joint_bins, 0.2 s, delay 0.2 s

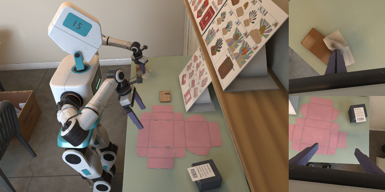R joints 130 59 -94 123 -76 95 64, 409 -236 299, 37 0 -93, 0 -100 0, 128. L joints 100 102 -112 109 -110 73 66, 341 580 24, 15 21 -97, 82 -57 0, 2. Torso joints 370. Base. Camera 540 -1167 1171, -9 78 -62, 100 7 -6

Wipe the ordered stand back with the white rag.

128 128 128 127 128 128 128 255 125 141 131 138 125 129 126 11 128 128 128 128
